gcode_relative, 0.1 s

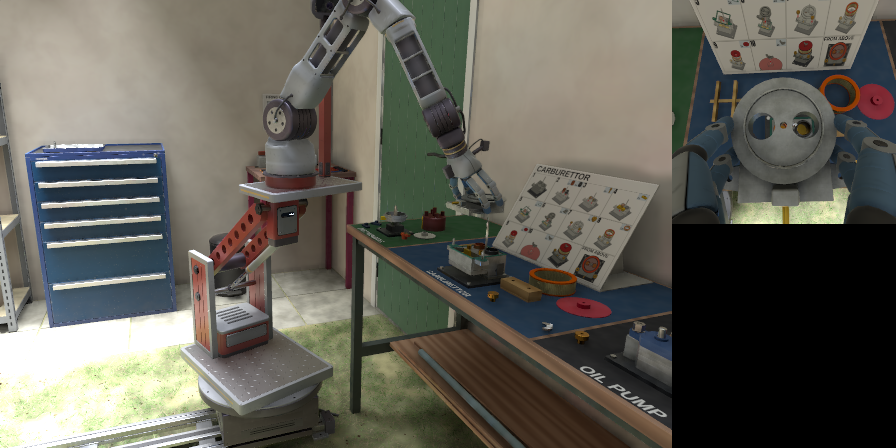R 747 239 207, 17 48 -86, 94 -33 0, 109, tips 19 -63 147, 18 62 147, -18 57 147, -18 -57 147. Base. Camera 1515 -885 473, -75 62 -25, 63 77 1

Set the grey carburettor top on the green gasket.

G91 G1 X4.9 Y0.0 Z-2.9 A-0.1 B0.2 C0.1 S94.2
